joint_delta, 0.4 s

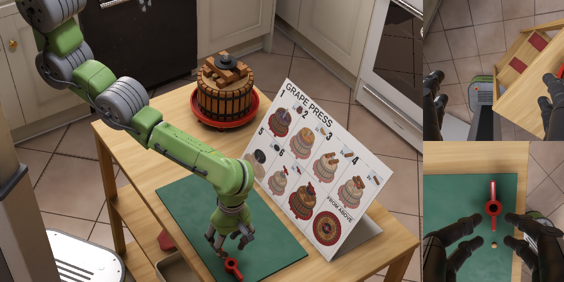R joints 101 1 60 23 149 102 -95, -3 -660 99, 0 0 -100, -80 60 0, 28, tips 18 -22 147, 18 23 147, -18 22 147, -18 -23 147. L joints -25 59 -11 62 124 143 -121, 619 -54 283, 0 0 -100, 0 -100 0, 126, tips 18 74 147, 18 -74 147, -18 -74 147, -18 74 147. Torso joints 828. Base. Camera -827 -943 1328, 66 27 -71, 38 -92 1

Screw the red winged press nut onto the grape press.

R503541443488517460515500t500499500i500500500m500500500r500499500 L499500500500499500500500 B500500500
